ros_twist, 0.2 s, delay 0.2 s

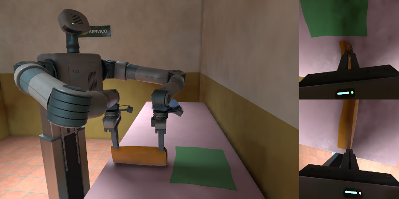R 328 -15 947, -6 14 -99, 42 -89 -15, 2. L 530 81 946, -7 14 -99, 43 -89 -15, 9. Base. Camera 915 -656 1371, -51 83 -22, 86 52 -2

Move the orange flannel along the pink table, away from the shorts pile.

right_twist: {linear: {x: 0.040, y: -0.083, z: -0.068}, angular: {x: 0.15, y: 0.07, z: 0.00}}
right_gripper: {position: 0.001}
left_twist: {linear: {x: 0.041, y: -0.082, z: -0.067}, angular: {x: 0.15, y: 0.08, z: 0.01}}
left_gripper: {position: 0.005}
cmd_vel: {linear: {x: 0.000, y: 0.000}, angular: {z: 0.00}}
